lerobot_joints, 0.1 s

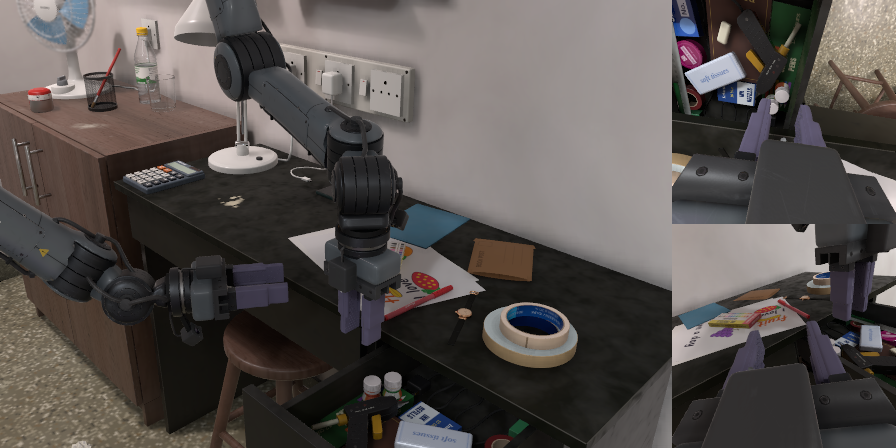R joints 2 7 -67 55 19 38 17, 336 118 184, 61 79 0, 79 -61 0, 50. L joints 15 1 -15 67 -29 -81 -53, 481 132 163, -1 0 -100, -100 9 1, 30. Torso joints 556. Base. Camera 953 -455 660, -60 68 -41, 75 66 0
{"right_j1.pos": 2.4, "right_j2.pos": 7.0, "right_j3.pos": -66.8, "right_j4.pos": 54.9, "right_j5.pos": 18.8, "right_j6.pos": 37.7, "right_j7.pos": 16.9, "right_grip.pos": 53, "left_j1.pos": 15.0, "left_j2.pos": 0.9, "left_j3.pos": -14.6, "left_j4.pos": 67.1, "left_j5.pos": -28.5, "left_j6.pos": -80.8, "left_j7.pos": -53.1, "left_grip.pos": 32, "t1.pos": 556.3, "forward.pos": 0.0, "left.pos": 0.0, "turn_left.pos": 0.0}

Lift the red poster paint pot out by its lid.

{"right_j1.pos": 2.4, "right_j2.pos": 6.9, "right_j3.pos": -66.8, "right_j4.pos": 54.8, "right_j5.pos": 18.8, "right_j6.pos": 37.8, "right_j7.pos": 16.9, "right_grip.pos": 53, "left_j1.pos": 15.6, "left_j2.pos": 1.4, "left_j3.pos": -16.0, "left_j4.pos": 64.6, "left_j5.pos": -27.5, "left_j6.pos": -78.1, "left_j7.pos": -53.1, "left_grip.pos": 32, "t1.pos": 556.4, "forward.pos": 0.0, "left.pos": 0.2, "turn_left.pos": 0.0}
